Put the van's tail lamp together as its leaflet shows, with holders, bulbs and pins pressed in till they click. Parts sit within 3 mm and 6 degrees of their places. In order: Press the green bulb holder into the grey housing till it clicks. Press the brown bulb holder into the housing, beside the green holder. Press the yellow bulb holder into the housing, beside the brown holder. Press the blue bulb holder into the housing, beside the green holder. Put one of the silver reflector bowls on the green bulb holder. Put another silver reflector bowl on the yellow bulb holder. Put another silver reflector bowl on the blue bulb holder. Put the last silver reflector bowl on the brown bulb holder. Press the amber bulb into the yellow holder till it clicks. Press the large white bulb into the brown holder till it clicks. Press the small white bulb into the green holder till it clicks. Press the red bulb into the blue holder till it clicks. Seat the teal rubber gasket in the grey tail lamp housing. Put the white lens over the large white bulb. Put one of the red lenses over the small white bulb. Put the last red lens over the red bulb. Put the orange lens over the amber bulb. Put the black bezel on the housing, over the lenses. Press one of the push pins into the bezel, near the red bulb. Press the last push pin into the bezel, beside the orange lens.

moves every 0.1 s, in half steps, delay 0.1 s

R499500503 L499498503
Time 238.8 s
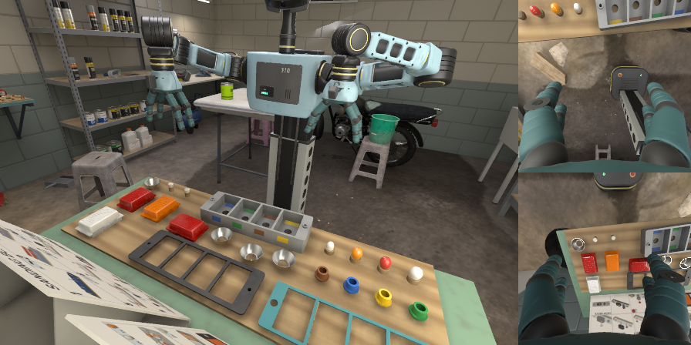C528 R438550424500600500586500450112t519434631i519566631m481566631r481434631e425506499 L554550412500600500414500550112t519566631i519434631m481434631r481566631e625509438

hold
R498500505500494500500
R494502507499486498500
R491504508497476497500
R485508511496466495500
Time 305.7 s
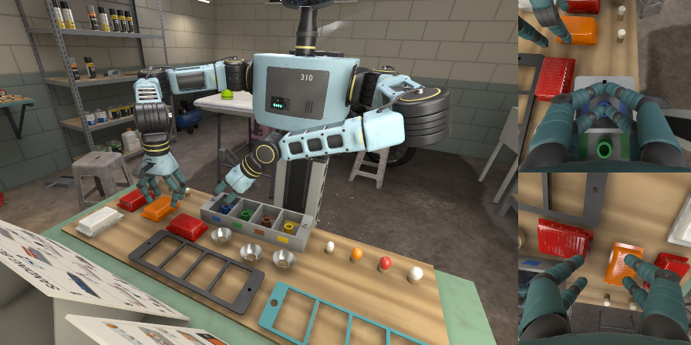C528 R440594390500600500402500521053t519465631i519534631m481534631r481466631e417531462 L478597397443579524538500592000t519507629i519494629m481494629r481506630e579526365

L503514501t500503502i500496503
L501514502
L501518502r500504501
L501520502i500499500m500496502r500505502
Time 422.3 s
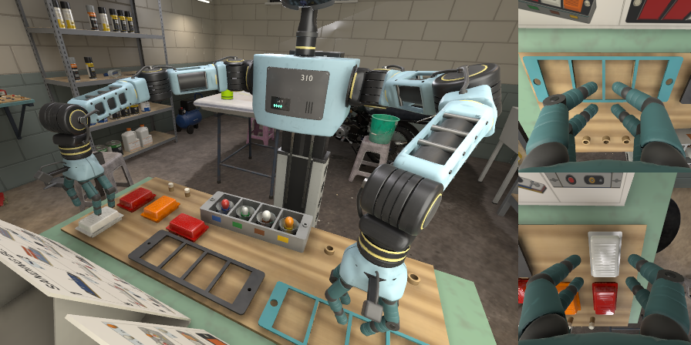C528 R397594381500600500409500542063t519460631i519540631m481540631r481460631e420530455 L544593312499600501410499543019t519518632i519483631m481483631r481518632e596516365

L503502501
hold
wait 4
L499498503
hold
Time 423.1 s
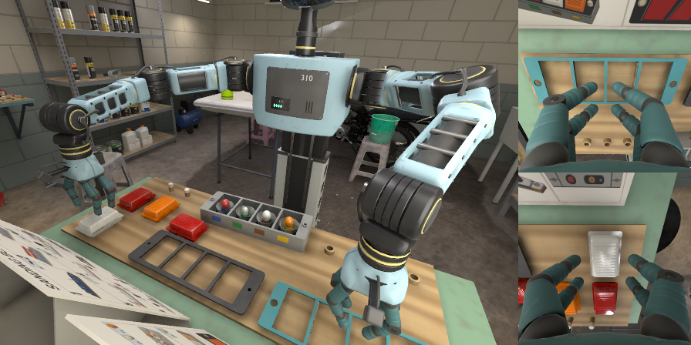C528 R397594381500600500409500542063t519460631i519540631m481540631r481460631e420530455 L545594311500600500410500543019t519518632i519483631m481483631r481518632e595517365

hold
hold
hold
L502518504
L500540504
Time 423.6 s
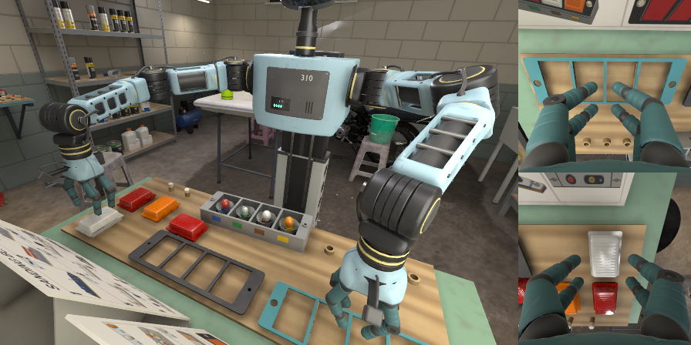C528 R397594381500600500409500542063t519460631i519540631m481540631r481460631e420530455 L545594311500600500410500543019t519518632i519483631m481483631r481518632e595517365

L500562504
L500572504
L502564504
L502548504
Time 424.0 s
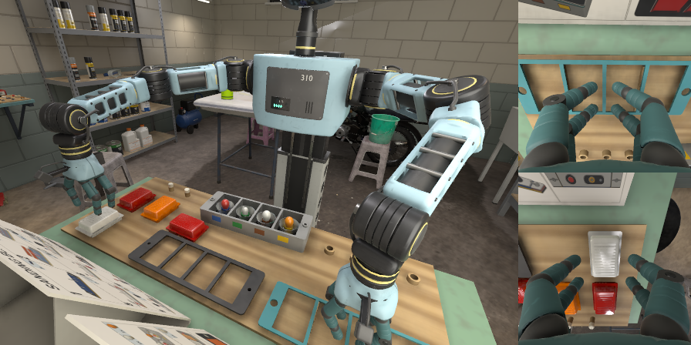C528 R397594381500600500409500542063t519460631i519540631m481540631r481460631e420530455 L544604311500600500410500543019t519518632i519483631m481483631r481518632e593521365

L502526504
L502512504
L501502502
Lt500494500i500505500m500506500r500494500
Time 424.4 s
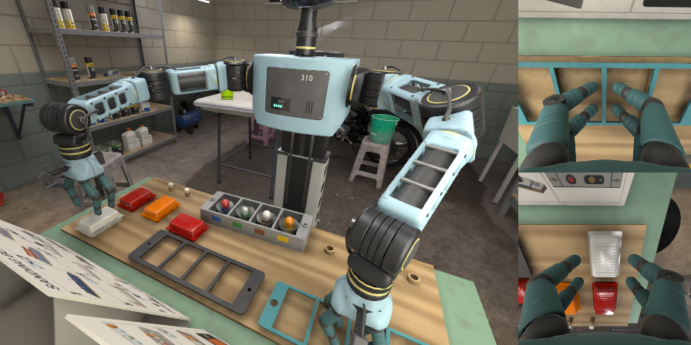C528 R397594381500600500409500542063t519460631i519540631m481540631r481460631e420530455 L544609311500600500410500543019t519518632i519483631m481483631r481518632e592525365

hold
Lt500494500i500505500m500506500r500494500
Lt500494500i500505500m500506500r500494500
Lt500494500i500505500m500506500r500494500
